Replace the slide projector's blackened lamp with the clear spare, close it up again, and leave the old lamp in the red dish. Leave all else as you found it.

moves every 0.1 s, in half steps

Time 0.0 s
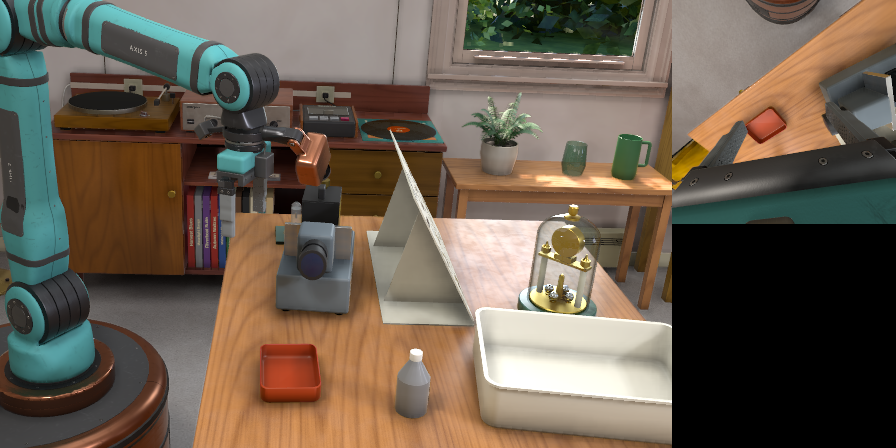C522 R470627556500600500533500595110

R499498502
R501496507500504500500
R506494518500508500500
R515488541500518500500
R528480568500530500500
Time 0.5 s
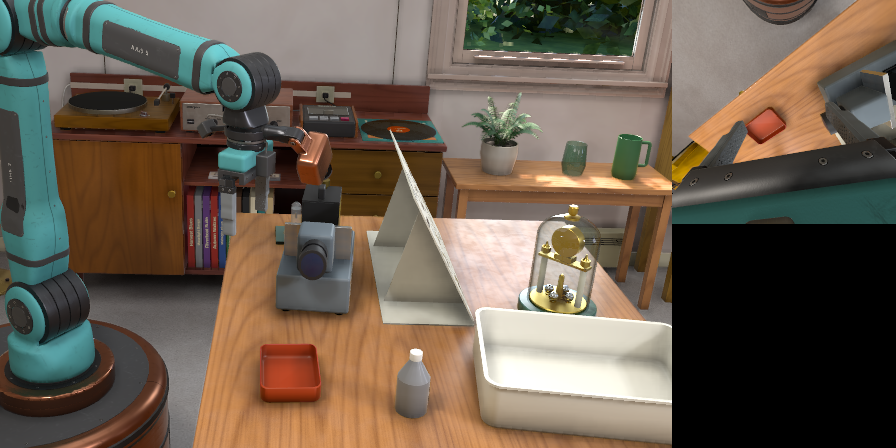C522 R471626557500600500536500593110

R541474598500542500500
R550468619500552500500
R556466630500558500500
R558464635501560498500
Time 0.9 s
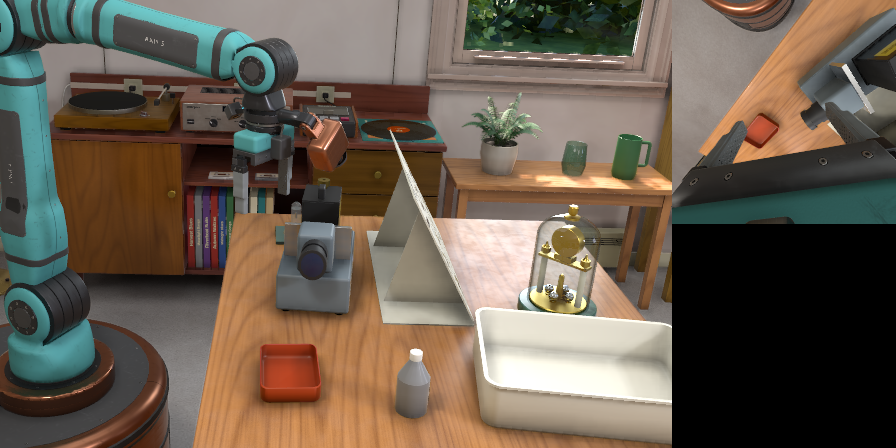C522 R478622573499600500557500582110

R557466637501560498500
R558464640501560498500
R558464640501562498500
R558464640500562500500
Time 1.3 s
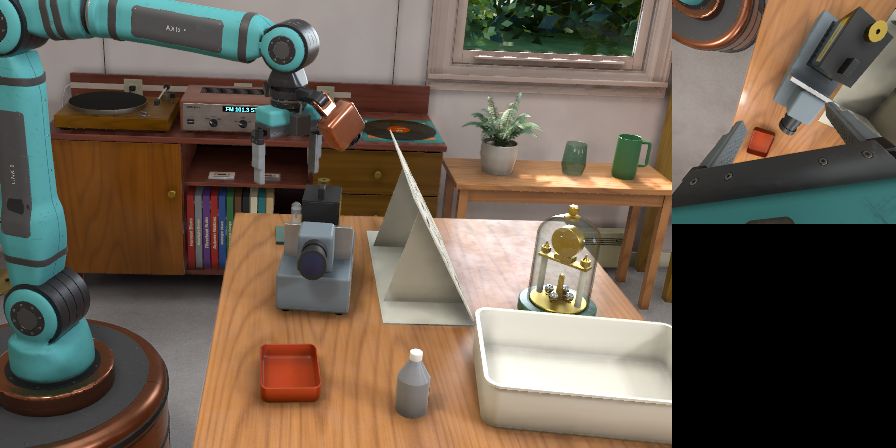C522 R487617593500600499580500560110

R559464638500562500500
R557464637502562501500
R557466633503560499500
R551468626503556499500
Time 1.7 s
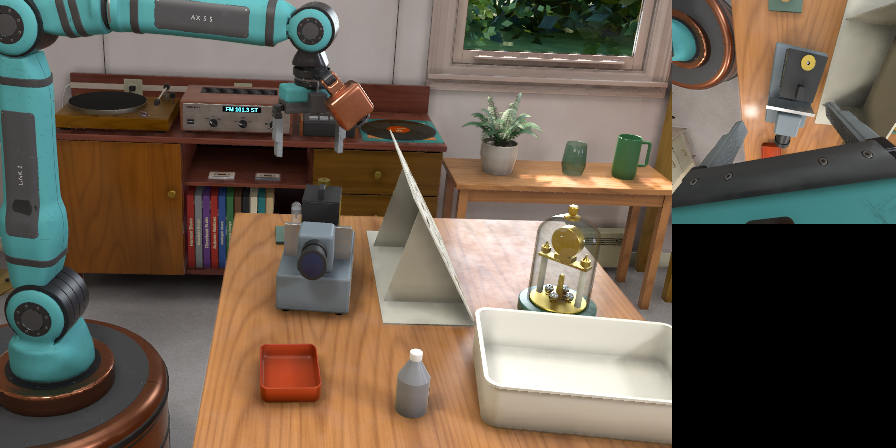C522 R496612614500600499595501532110

R543474605501546498500
R531478580501534498500
R520486550500522500500
hold
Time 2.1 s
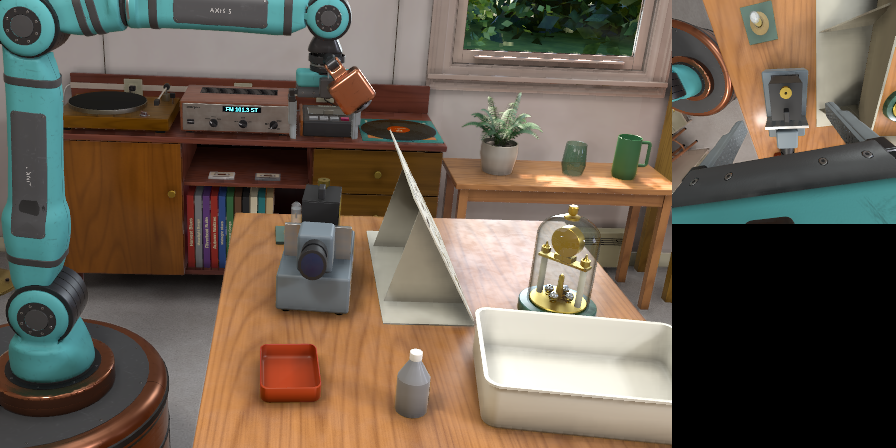C522 R502609628500600499599500511110

R502494510
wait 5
R496496498
hold
hold
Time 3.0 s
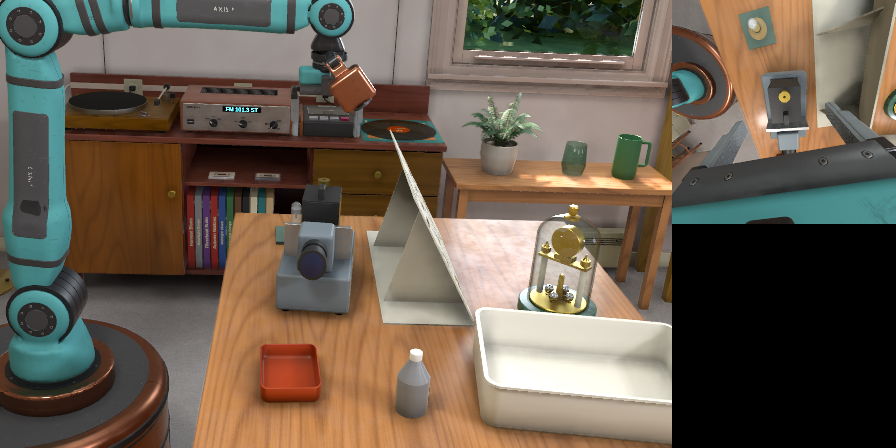C522 R503608629500600499600500509110

hold
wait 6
R496504498501516498460
R496512498501536498460
R496528498501568498460
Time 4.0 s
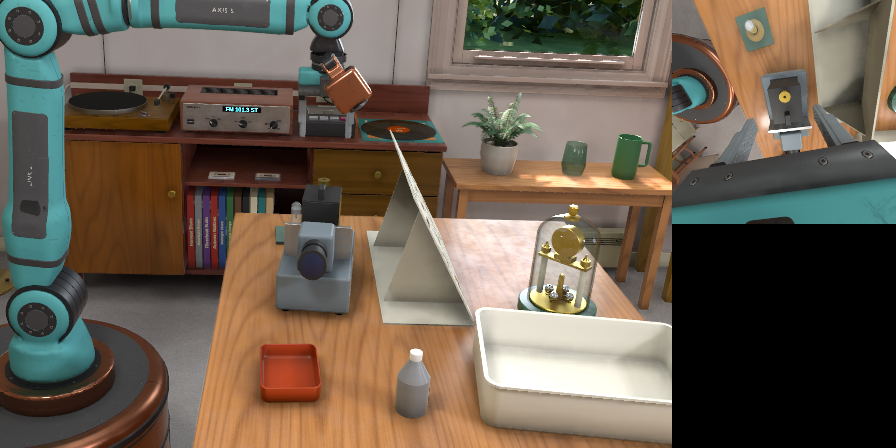C522 R502609629500600500600500500070

R498540499500596500464
R498550499500616500500
R498554499500628500500
R498556499500630500500
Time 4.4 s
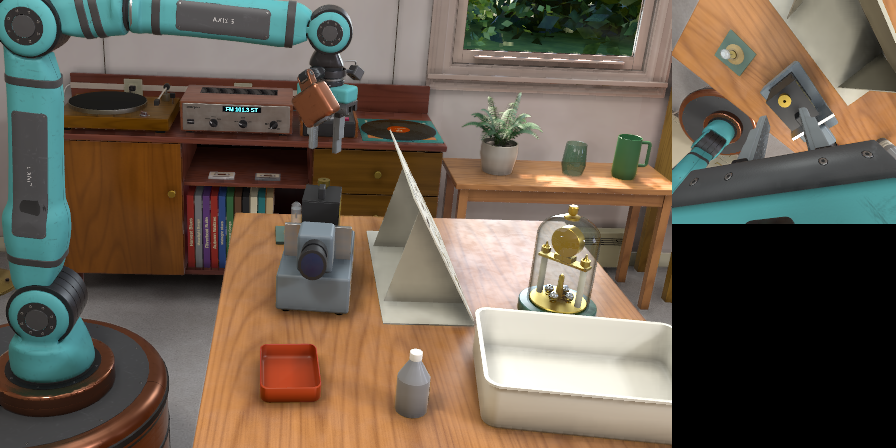C522 R503617629500600500583500445042

R498554499500628500500
R498546499500608500500
R498534499500584500500
R498520499500552500500
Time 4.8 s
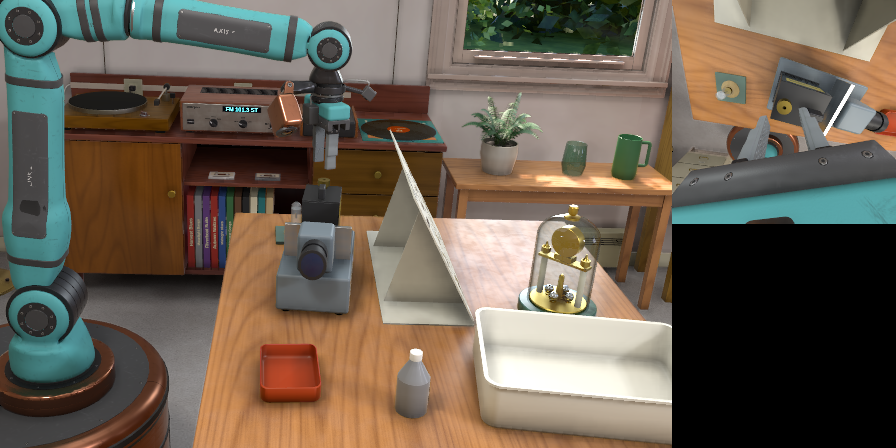C522 R503624629500600499545500411042

hold
hold
hold
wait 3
R498508499501502498500
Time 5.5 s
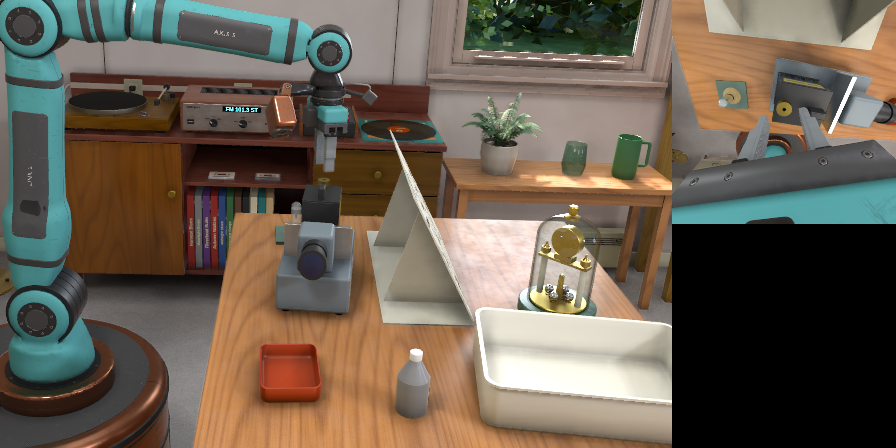C522 R503625629500600499535500406042

R498520499
R498538499
R499546497500502500500
R501544498500502500500
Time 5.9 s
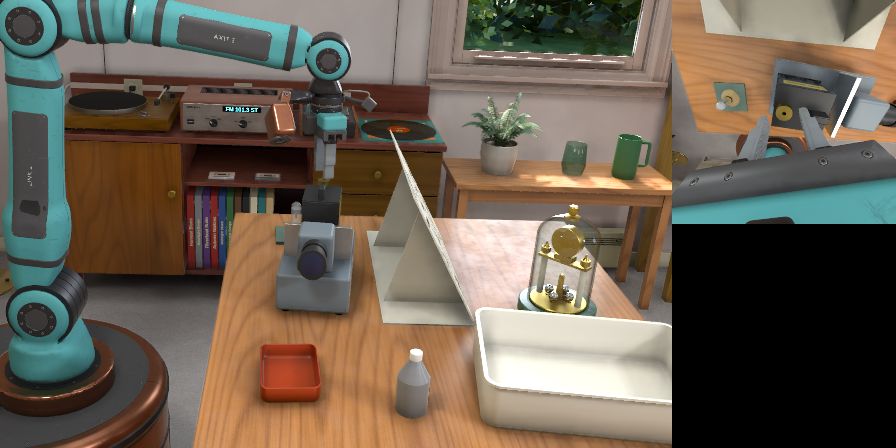C522 R503630629500600500534500406042

R498536499
R498522499
hold
hold
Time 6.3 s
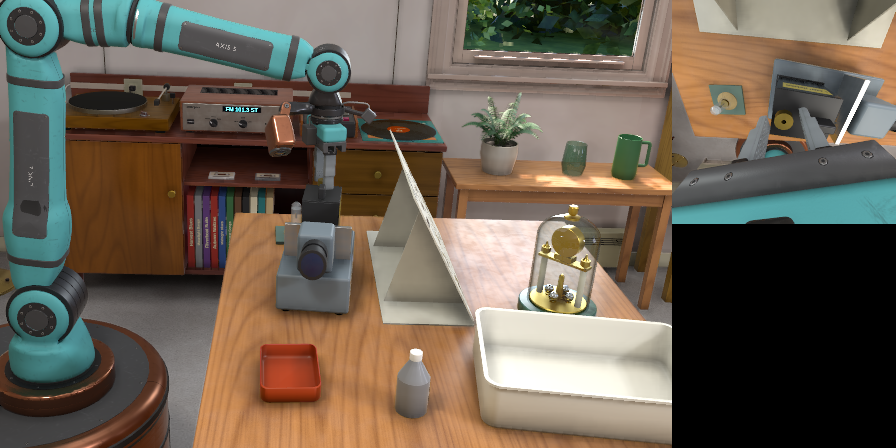C522 R503634629500600500533500406042

R498500499500500500473
hold
hold
hold
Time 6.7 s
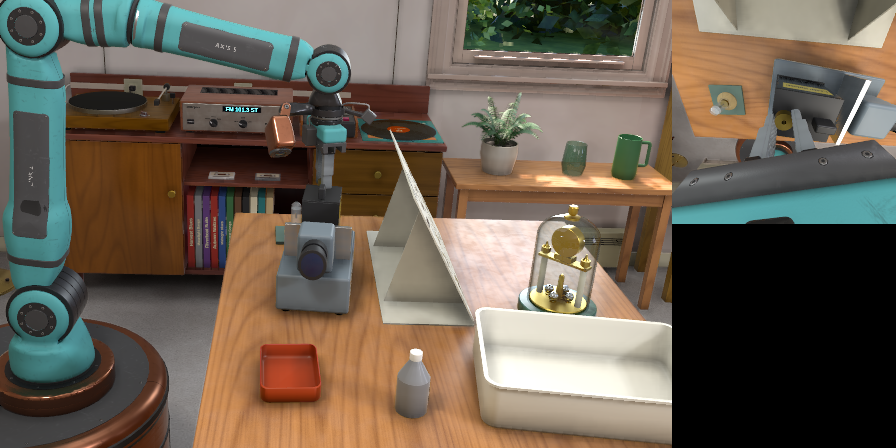C522 R503635629500600500533500406022

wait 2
R498500499500476500504
R498502499500448500500
R498502499500408500500
R499502497500380500500
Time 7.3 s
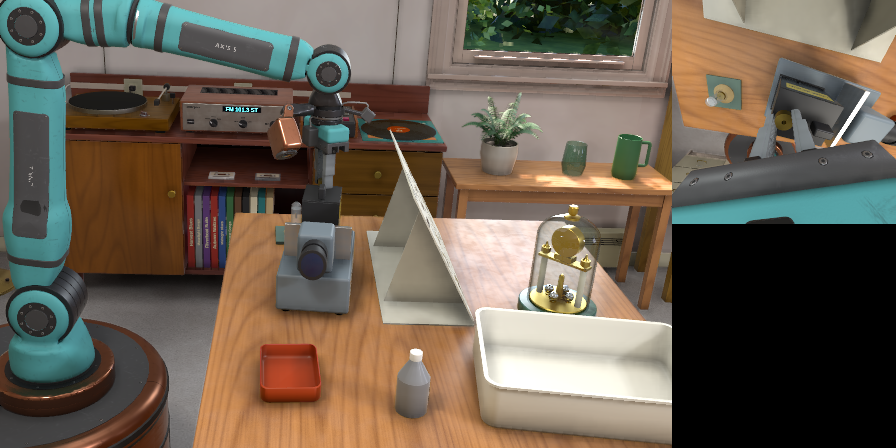C522 R503635629500600500551500414022

R499502497500360500500
R499500497500350500500
R499500497500346500500
R499498497500344500500
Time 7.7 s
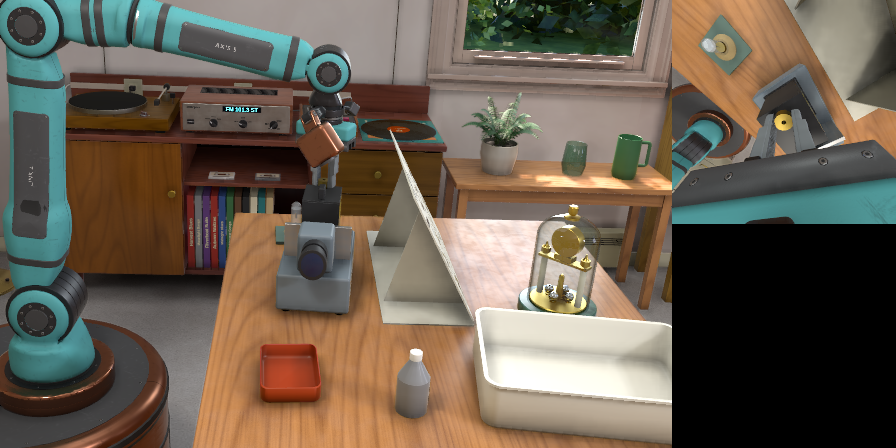C522 R503635628500600500595500470022

R499498497500344500500
R498498499500344500500
R498498499500346500500
R498498499498346499500
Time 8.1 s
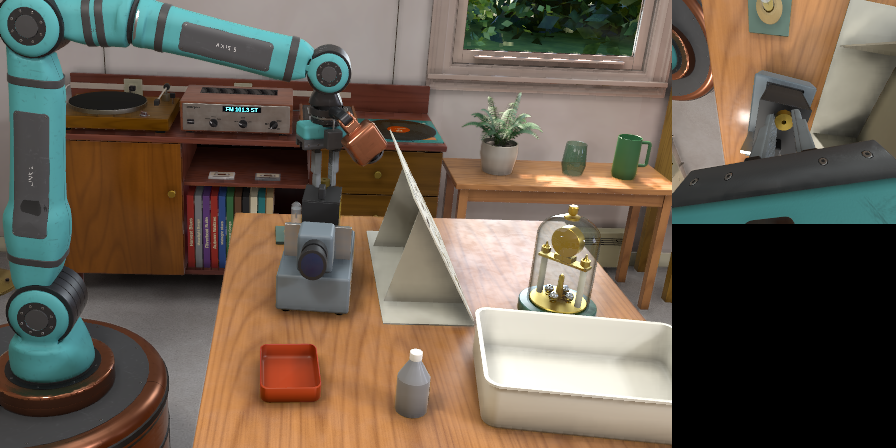C522 R503634628500600500588500548022

R498498499498346499500
R498498499498346499500
R498498499498344499500
R498498499498344499500
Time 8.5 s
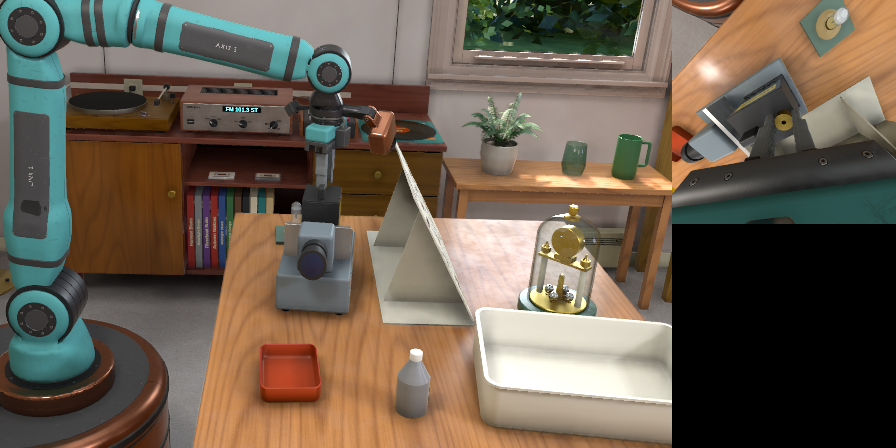C522 R503634629500600500526500597022

R498498499498346499500
R498496499498346499500
R498496499498346499500
R498496499498346499500
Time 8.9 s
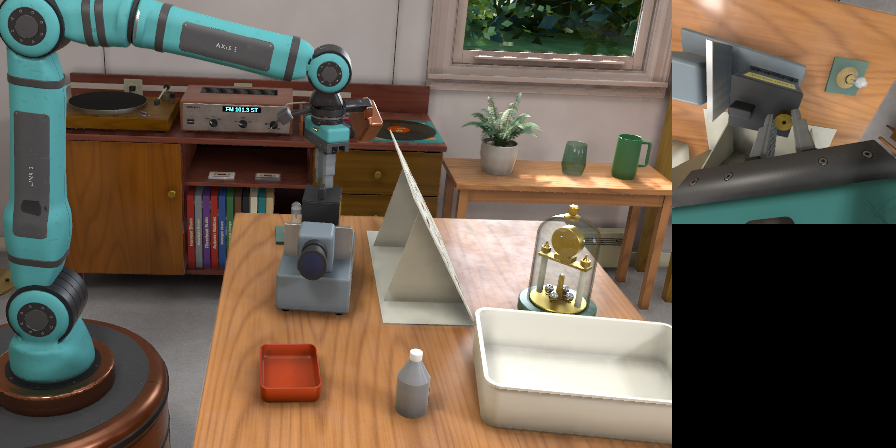C522 R503634629500600500449500586022

R498498499498346499500
R498498499498346499500
R498498499498346499500
R498498499500346500500
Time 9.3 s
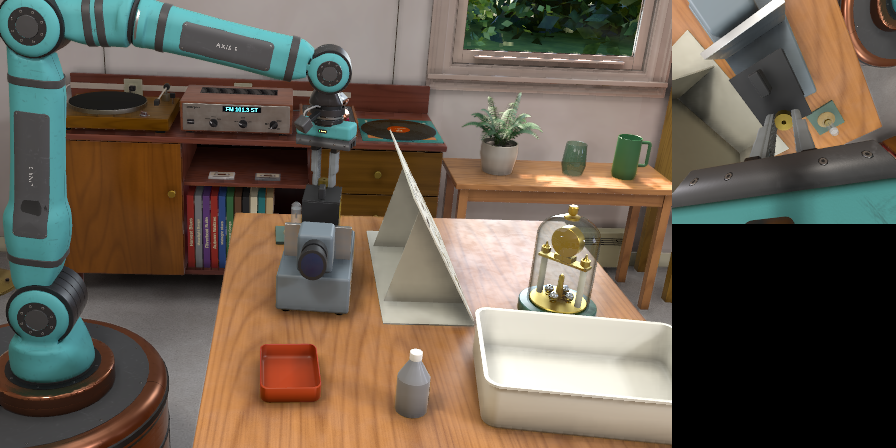C522 R503634629500600500403500523022

R496498498500344500500
R496498498500344500500
R496496498500344500500
R496496498500346500500
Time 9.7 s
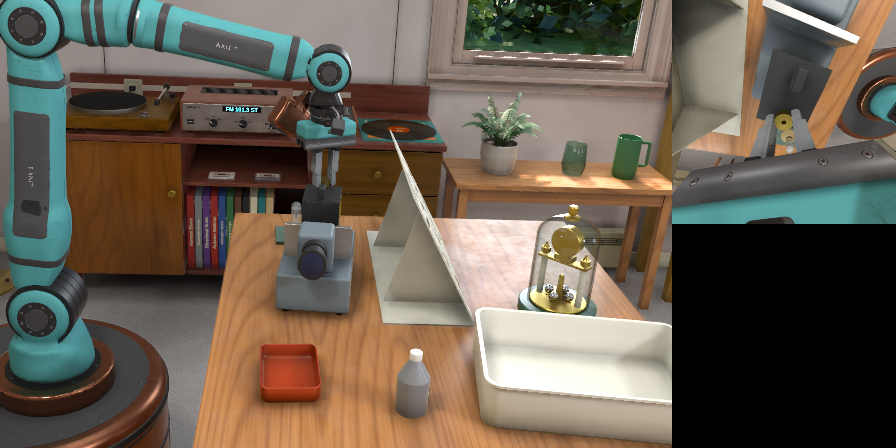C522 R503634629500600500416500445022

R496496498500358500500
R496496498500378500511
R496496498500412500500
R498498499500448500500
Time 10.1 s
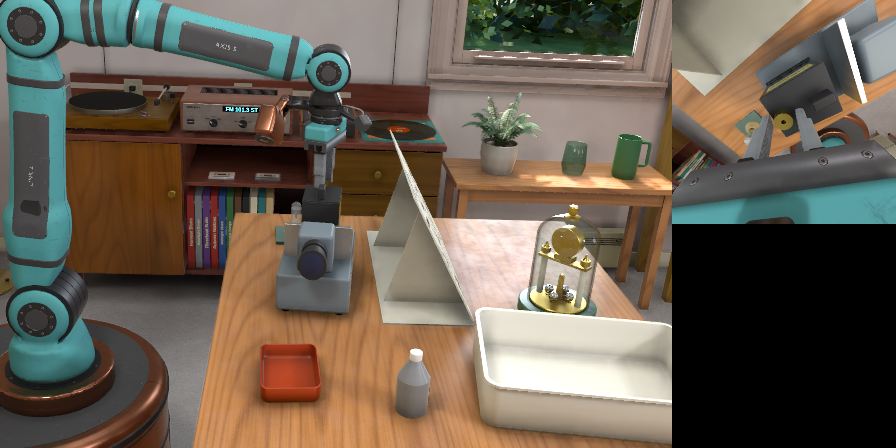C522 R503634629500600500464500407033

hold
hold
hold
hold
R498496499500504500500
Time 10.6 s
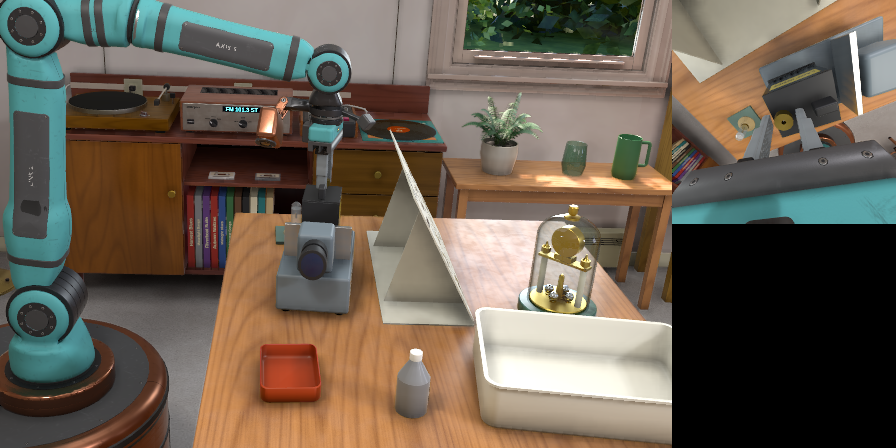C522 R503634629500600500480500402033

R498498499500524500500
R498498499500550500500
R498498499501588498500
R498498499501622498500
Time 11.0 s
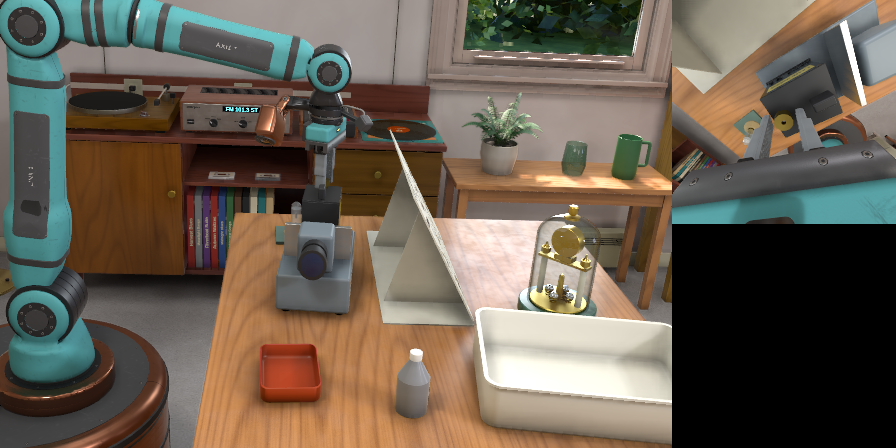C522 R503634629500600500461500408033

R498498499501644498500
R498498499500656500500
R498498499500660500500
R498496499500660500500
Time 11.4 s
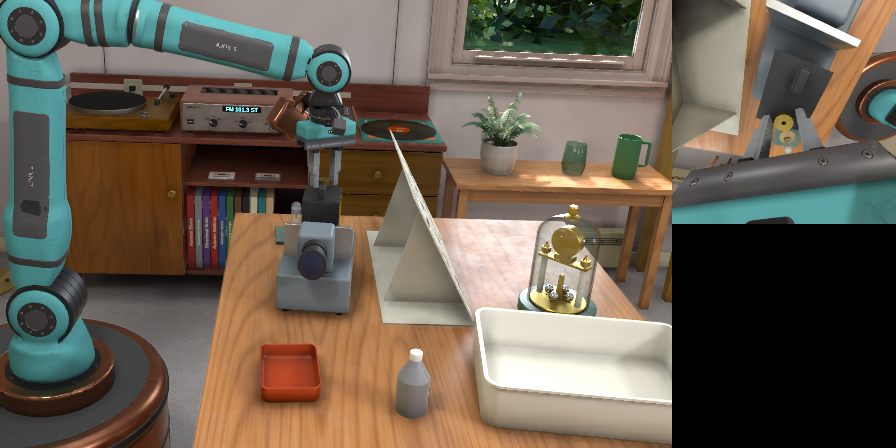C522 R503634629500600500408500461033

R498496499501660498500
R498496499501660498500
R498498499501662498500
R498498499501662498500
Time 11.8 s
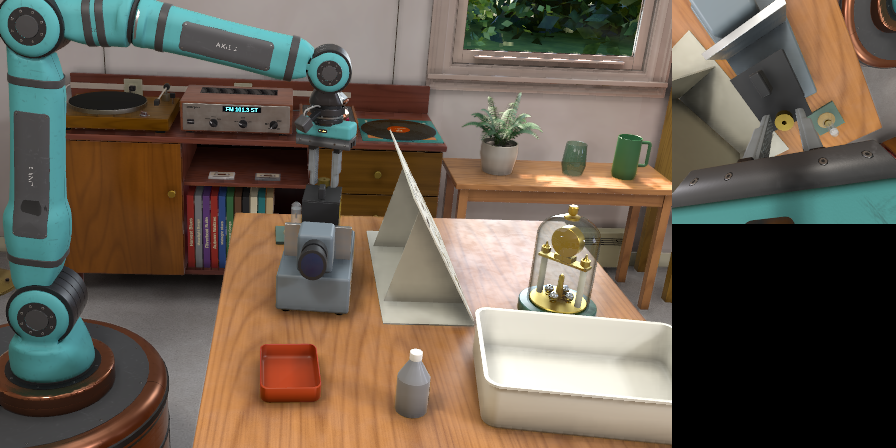C522 R503634628500600500409500542033

R498498499501662498500
R498498499501660498500
R496498498501660498500
R496498498500660500500
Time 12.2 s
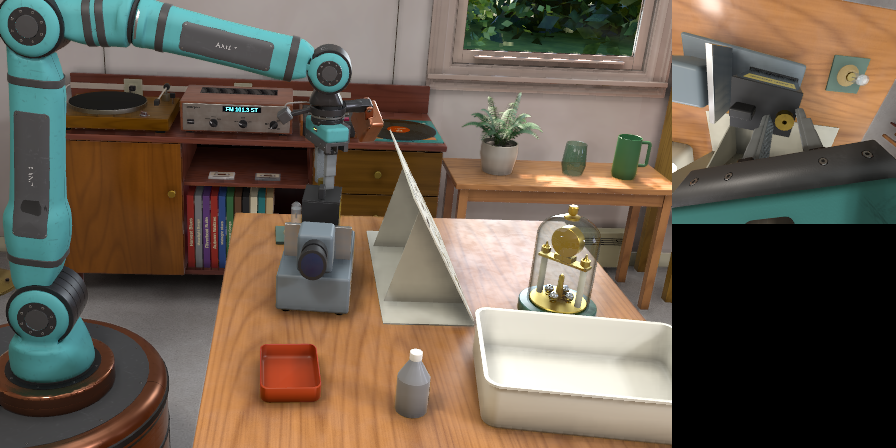C522 R503634628500600500470500595033

R497498501500662500500
R497498501500662500500
R497498501500662500500
R498496499500660500500
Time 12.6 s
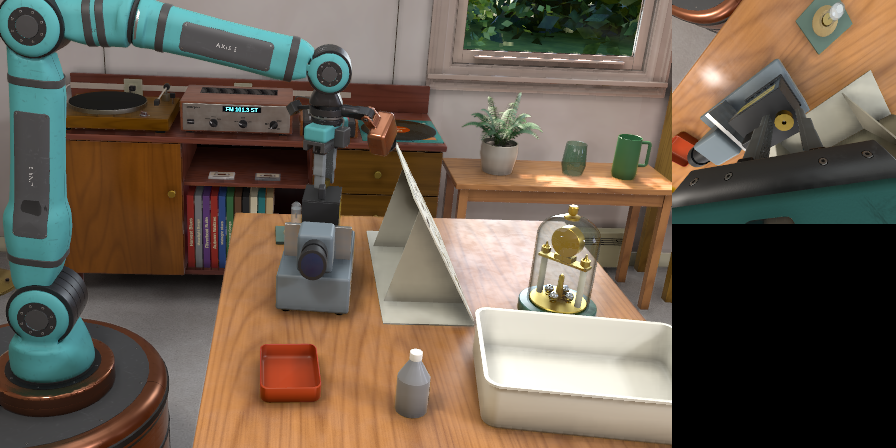C522 R503634629500600500551500586033

R498496499498660499500
R498496499498660499500
R498498499498662499500
R498498499500662500500
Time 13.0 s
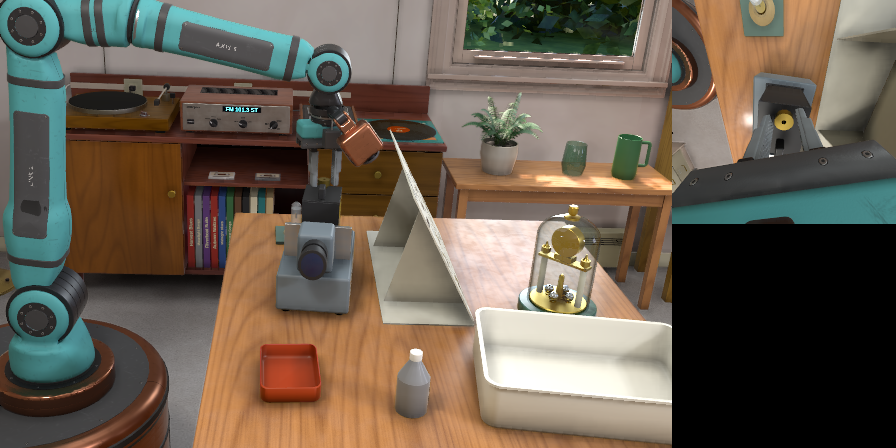C522 R503634628500600500598500520033

R498498499500662500500
R498498499500660500500
R498498499500660500500
R497498501500656500500
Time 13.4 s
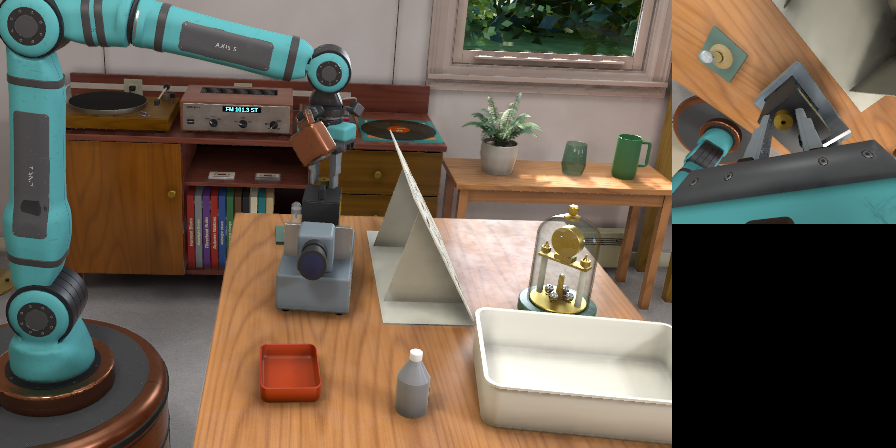C522 R503634628500600500580500440033

R497498501500638500500
R497498501500612500482
R498498499500572500500
R498498499500540500500
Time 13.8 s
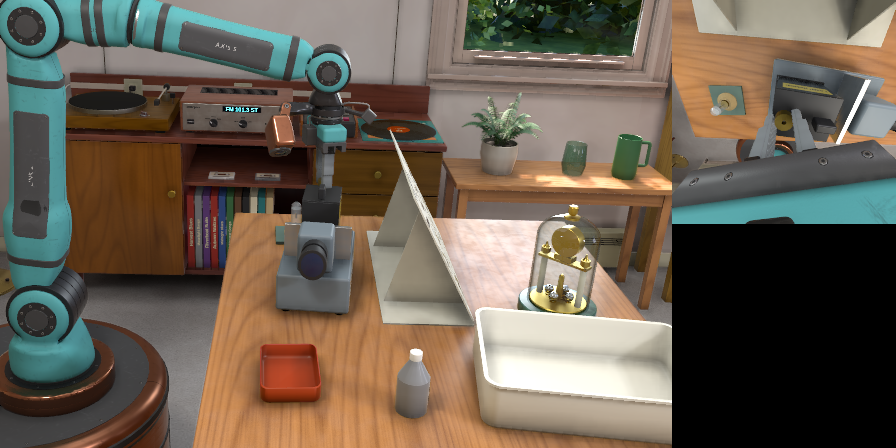C522 R503634629500600500528500404023

hold
hold
R498498499500500500504
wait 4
R498498499500478500500
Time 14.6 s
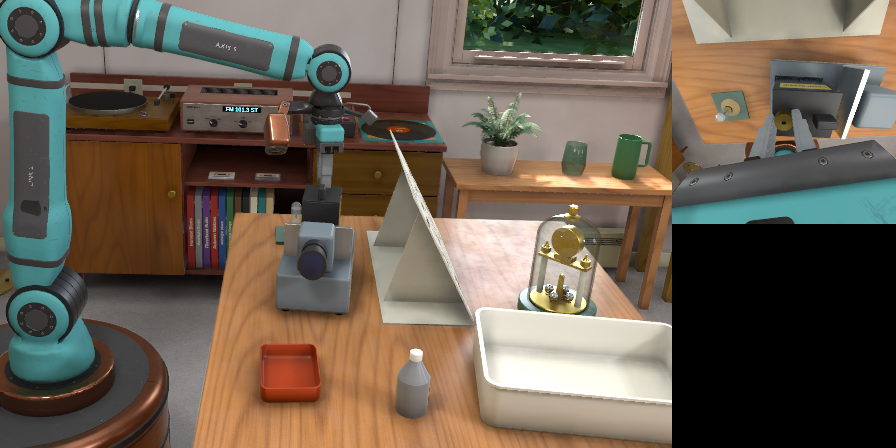C522 R503634629500600500521500402023

R498496499500450500500
R496496498500410500500
R496496498500378500500
R496496498500356500500
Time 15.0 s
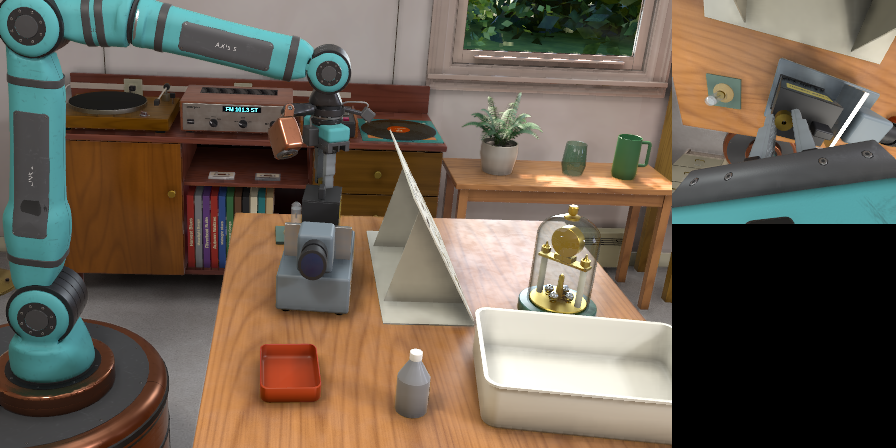C522 R503634629500600500554500416023

R496496498500344500500
R498496499500340500500
R498496499500340500500
R498496499500340500500
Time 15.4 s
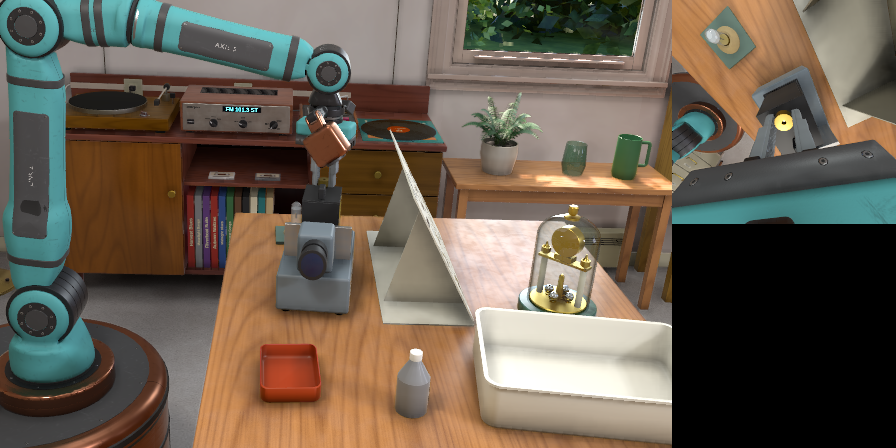C522 R503634629500600500598500481023

R498496499500340500500
R498496499500338500500
R499496497500338500500
R498496499498338499500
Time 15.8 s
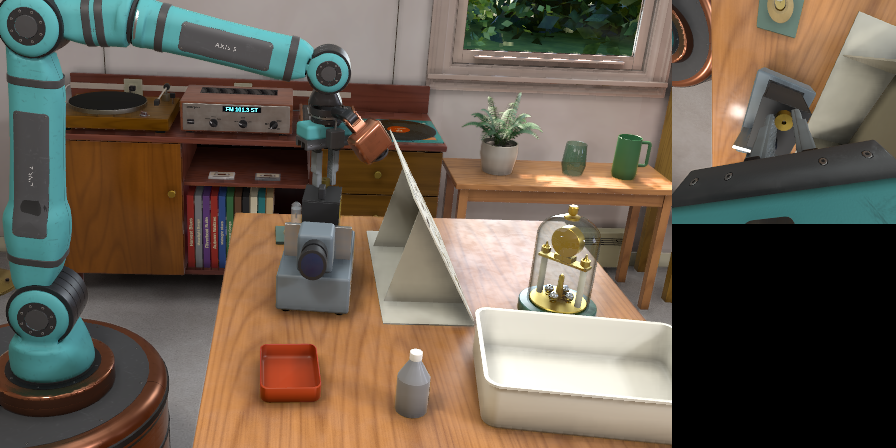C522 R503634629500600500580500560023

R498496499498340499500
R498496499498340499500
R498496499498340499500
R498496499500338500500
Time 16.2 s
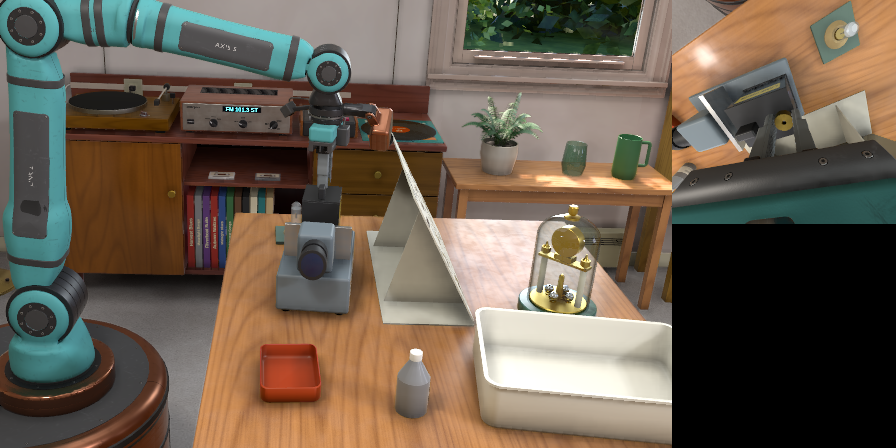C522 R503634629500600500509500600023

R498496499500338500500
R498496499500338500500
R498496499498340499500
R498496499498340499500
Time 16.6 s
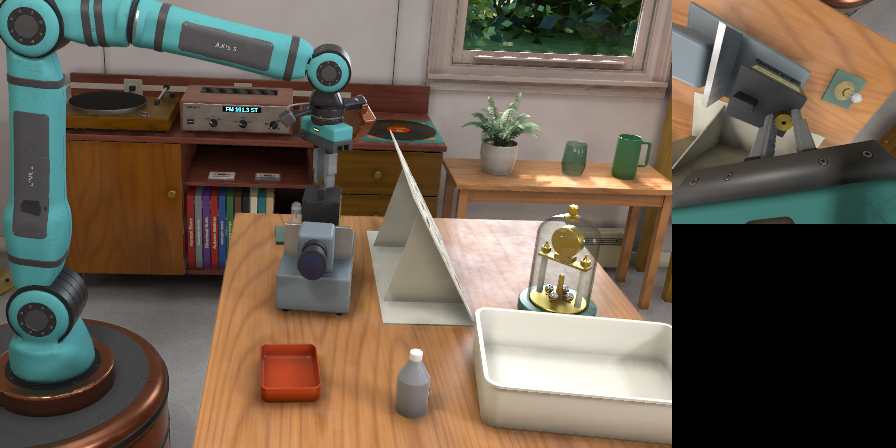C522 R503634629500600500432500573023

R498496499498340499500
R498496499500338500500
R498496499500338500500
R498496499500338500500
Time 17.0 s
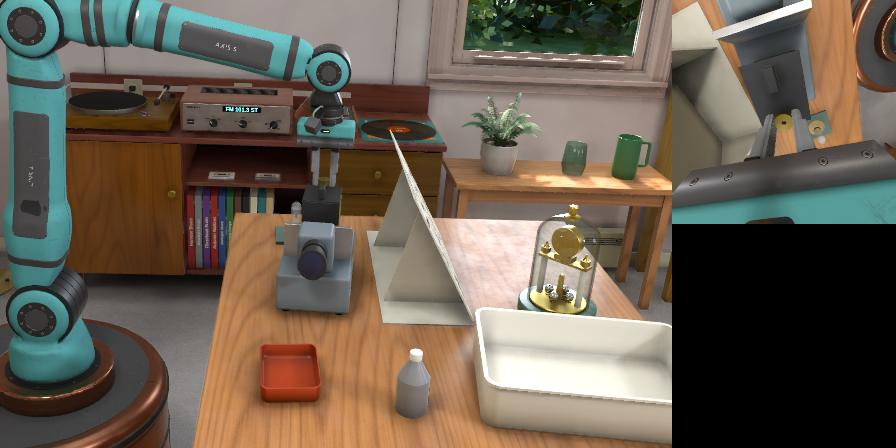C522 R503634629500600500400500498023

R498496499500338500500
R498496499500340500500
R496496498498344499500
R496496498498362499500
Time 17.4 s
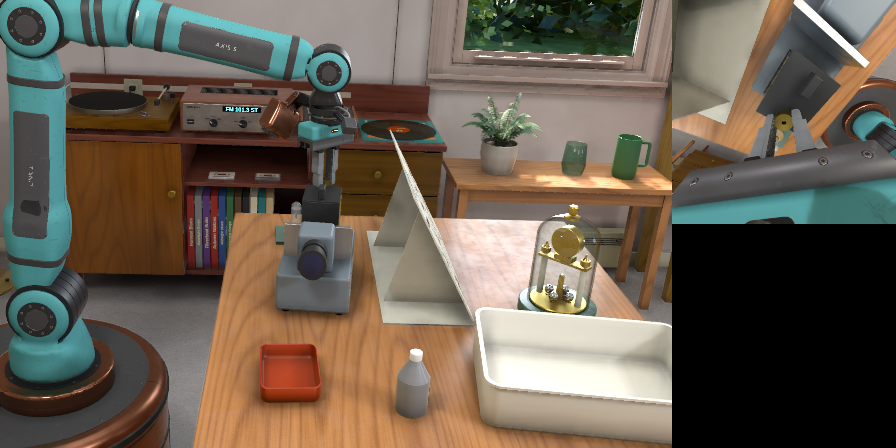C522 R503634629500600500434500425023

R496496498498388499510
R498496499500428500500
R498498499500460500500
hold
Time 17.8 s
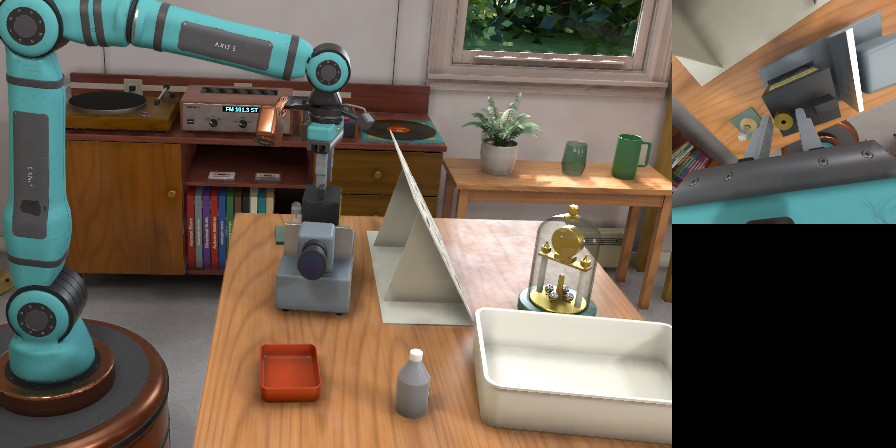C522 R503634629500600500477500403033

hold
hold
hold
hold
R498498499500526500500
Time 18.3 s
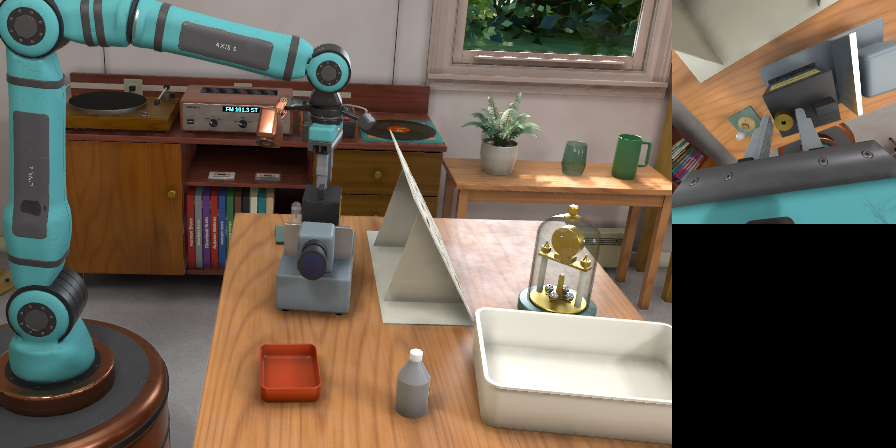C522 R503634629500600500480500402033

R498498499500554500500
R498498499500594500500
R498496499500624500500
R498496499500644500500
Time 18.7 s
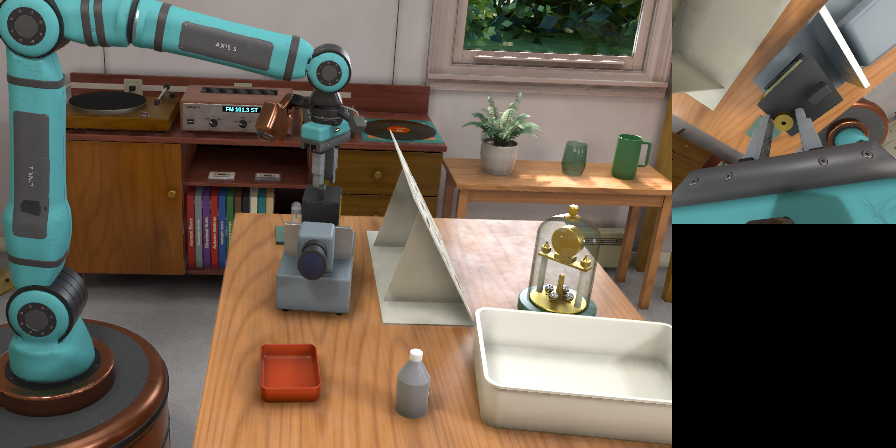C522 R503634628500600500438500421033

R498496499500654500500
R498498499500658500500
R498498499501660498500
R498498499501662498500
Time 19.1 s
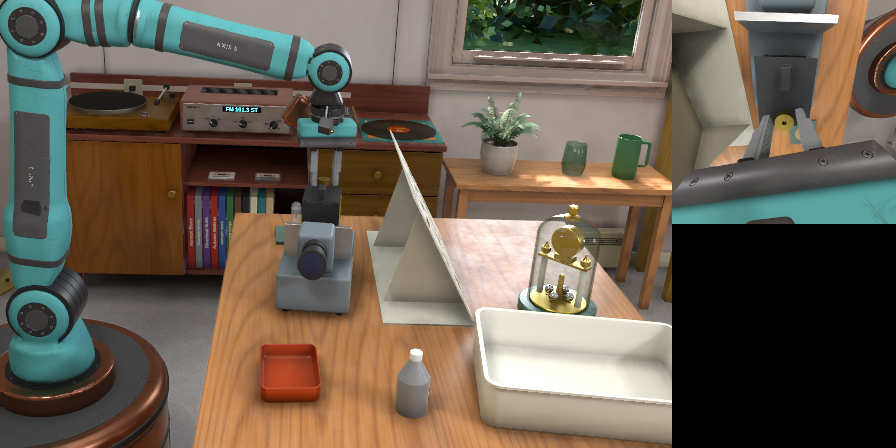C522 R503634628500600500400500491033

R496498498501662498500
R496498498501662498500
R498498499501660498500
R497498501501660498500
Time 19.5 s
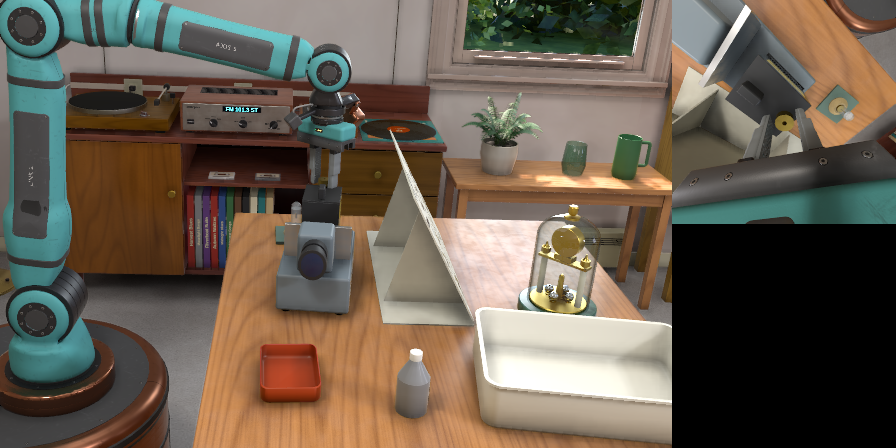C522 R503634628500600500427500568033

R497496501501660498500
R497498501500660500500
R498496499500660500500
R498498499500660500500
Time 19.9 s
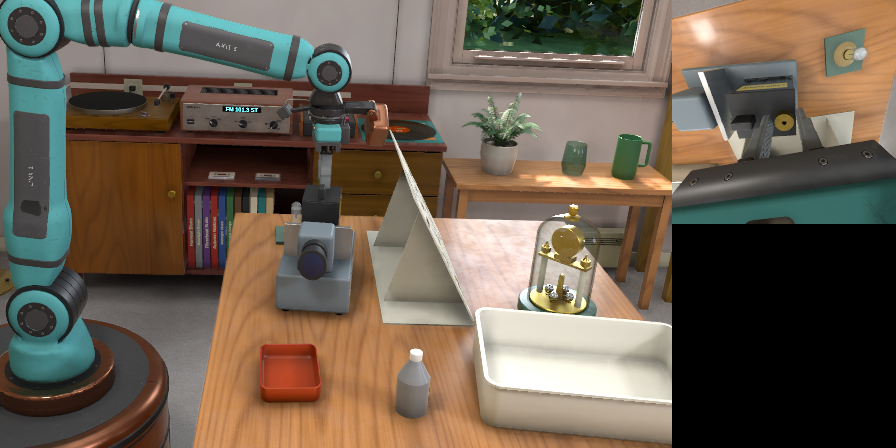C522 R503634628500600500502500600033

R498498499500662500500
R498498499501662498500
R498498499498662499500
R498498499498660499500
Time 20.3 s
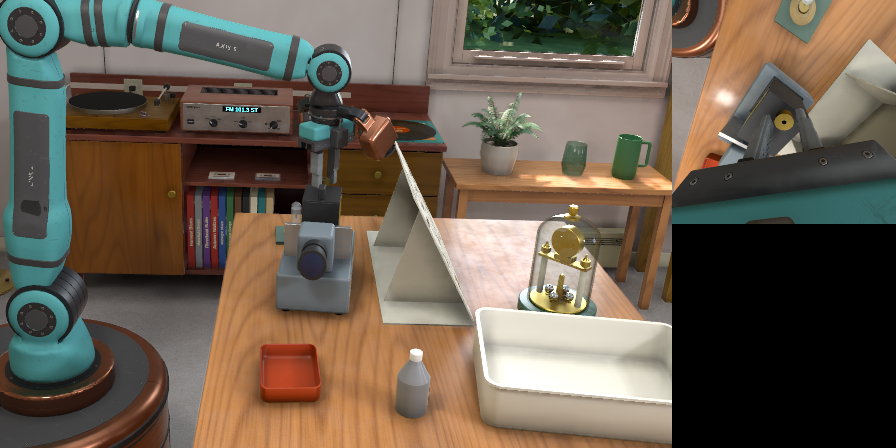C522 R503634628500600500576500565033

R498498499500660500500
R497498501500660500500
R498496499500660500500
R498496499500660500500
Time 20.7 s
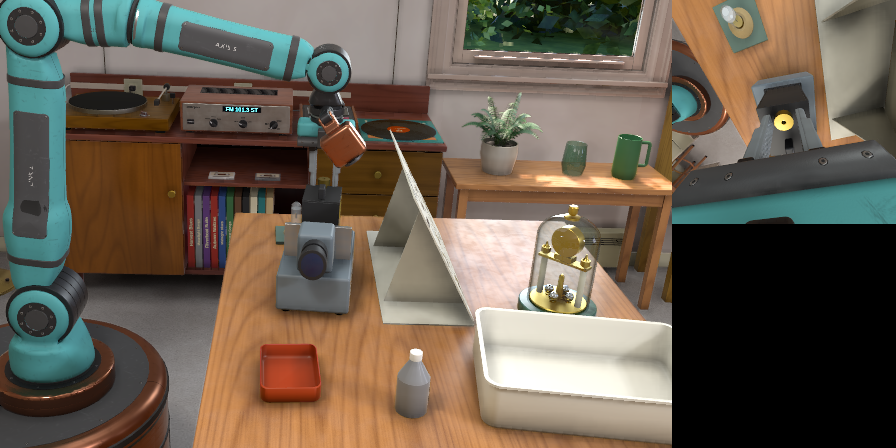C522 R503634628500600500599500488033

R498496499500660500500
R498498499500660500500
R497498501500644500500
R497498501500620500483
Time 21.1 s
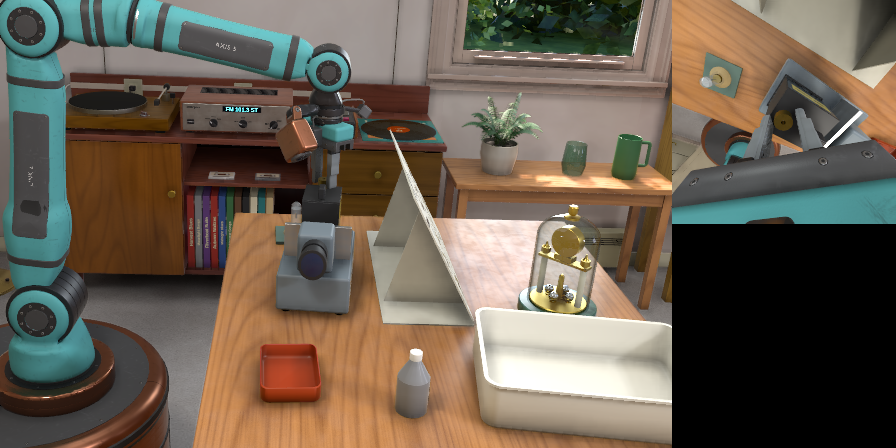C522 R503634628500600500560500420033

R498498499500582500500
hold
R498498499500520500500
hold
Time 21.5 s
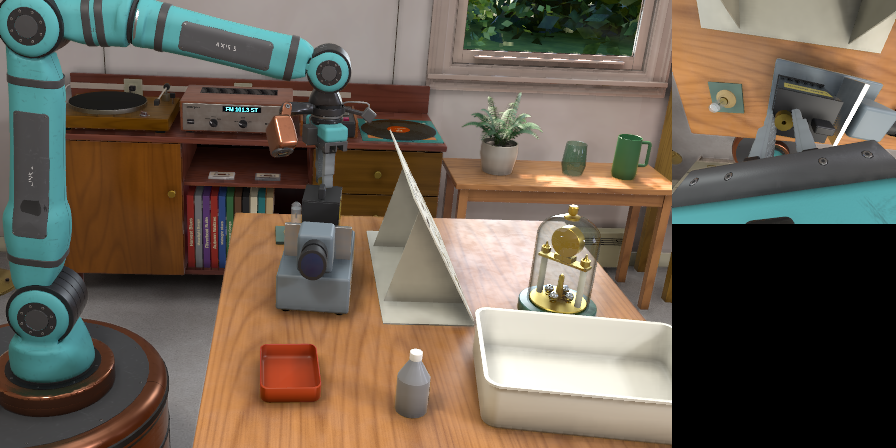C522 R503634629500600500537500407023

hold
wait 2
R496498498500476500500
R496498498500448500500
R496498498500408500500
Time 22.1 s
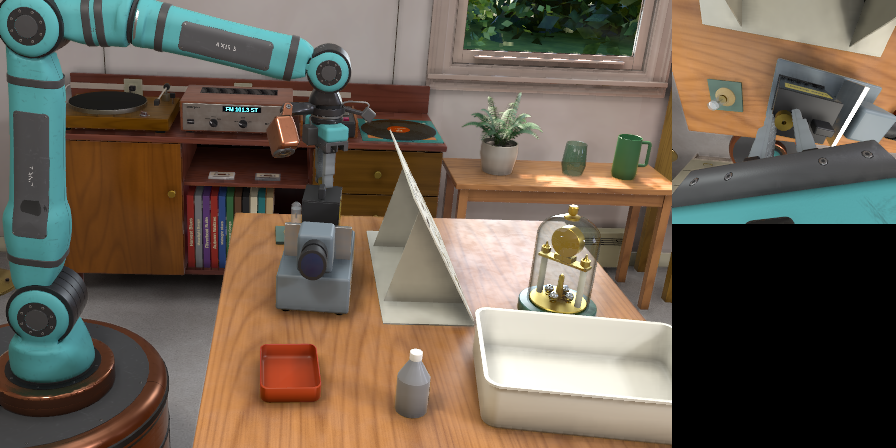C522 R503634629500600500544500410023

R496498498500376500500
R496498498500354500500
R496498498500344500500
R499498497500340500500
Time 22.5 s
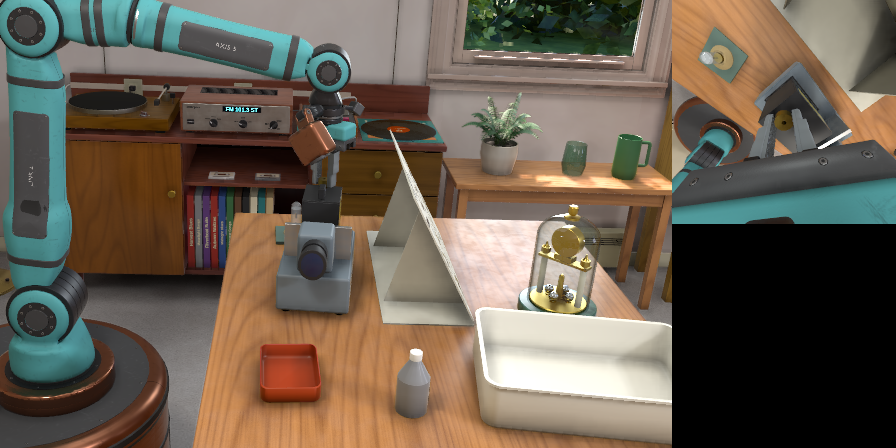C522 R503634629500600500590500457023

R499498497500340500500
R499498497500338500500
R499498497498338499500
R499498497498338499500
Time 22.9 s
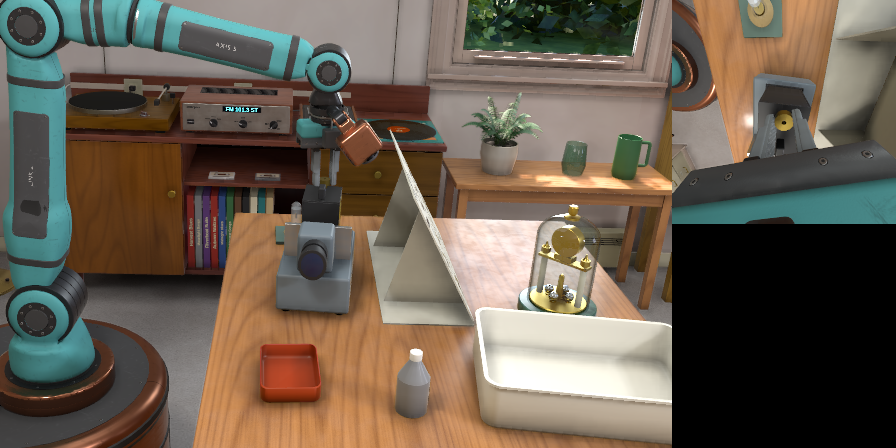C522 R503634629500600500592500538023

R499498497498338499500
R499498497498340499500
R498498499498340499500
R498498499498338499500
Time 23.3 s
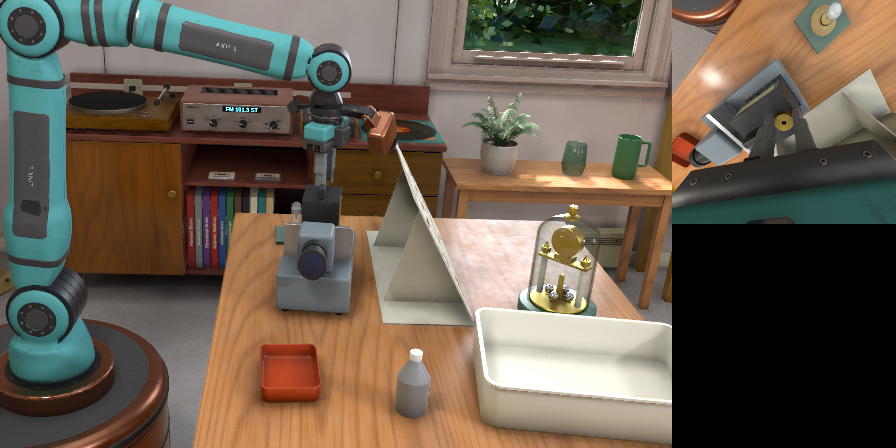C522 R503634629500600500534500594023

R498498499498338499500
R498498499498338499500
R498498499498340499500
R498498499498340499500
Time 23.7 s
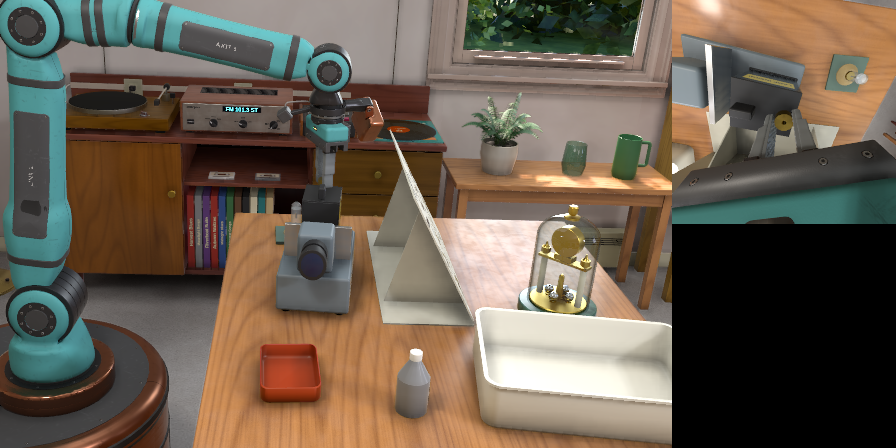C522 R503634629500600500452500588023

R498498499498340499500
R498498499500340500500
R498498499500338500500
R498498499500338500500
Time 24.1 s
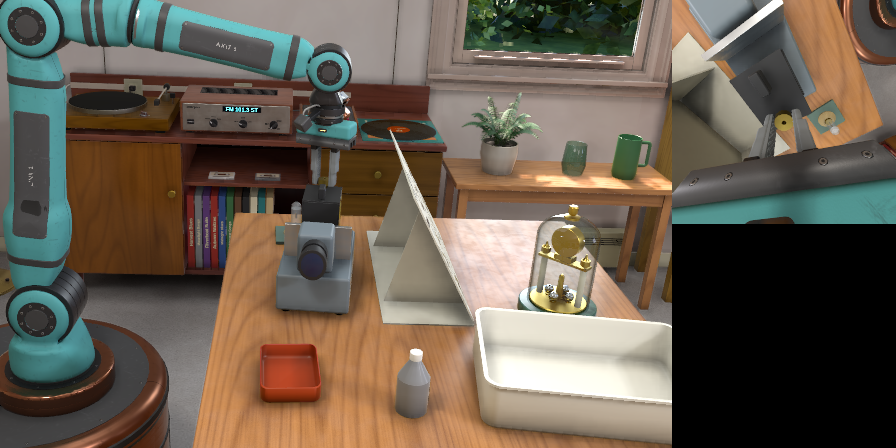C522 R503634629500600500403500524023

R498498499500338500500
R498498499500340500500
R498498499500340500500
R498498499500342500500
